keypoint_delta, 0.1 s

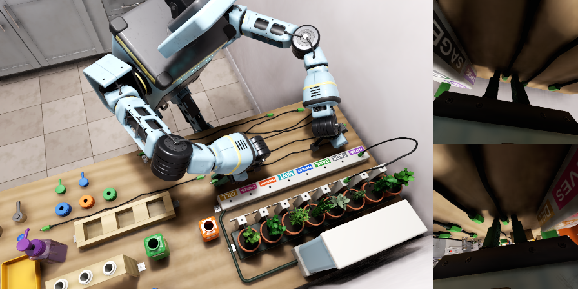R 17 957 371, -63 74 -23, 35 1 -94, 23. L 518 957 555, 63 74 22, -33 0 94, 23. Base. Camera 1833, 2 88 48, 100 -2 0

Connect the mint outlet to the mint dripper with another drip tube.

R500502501508500477492500520 L500501500508500478492500522 B500500500
